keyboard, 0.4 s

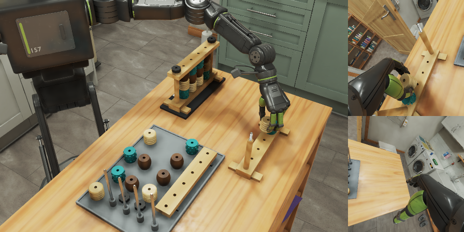R -440 597 609, 0 100 0, 34 0 -94, 96, tips 15 -12 123, 21 106 124, 4 106 125, -13 107 122, -28 104 102. L 287 838 910, 0 100 0, -38 0 92, 34, tips 16 -19 124, 24 -68 125, 6 -69 125, -10 -43 56, -22 -42 50. Base. Camera 938, -1 66 75, 100 2 0

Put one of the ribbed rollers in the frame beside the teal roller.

L> a2 f28 s2 i2 l3 x15 middle -1 0 -1
